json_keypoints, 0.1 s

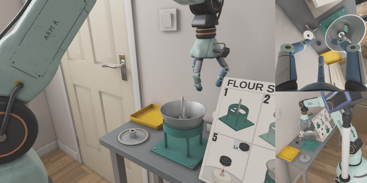R 550 1 222, 1 0 -100, -69 72 -1, 64, tips 0 -40 147, 35 20 147, -34 20 146. Base. Camera 3 -443 457, 50 80 -34, 83 -56 -9
{"arm": {"points": [548.5, 0.9, 342.5, 579.1, -29.4, 222.9, 521.1, 31.2, 222.1], "thumb": [0.0, -39.8, 146.5], "index": [34.7, 20.4, 146.6], "middle": [-34.4, 19.9, 146.5]}, "base": [0.0, 0.0, 0.000]}

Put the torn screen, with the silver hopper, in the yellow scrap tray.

{"arm": {"points": [502.6, 10.4, 357.3, 532.4, -20.1, 237.4, 473.9, 40.9, 237.2], "thumb": [0.0, -40.4, 146.6], "index": [34.9, 20.5, 146.6], "middle": [-34.5, 20.1, 146.4]}, "base": [-0.1, 0.0, 0.000]}
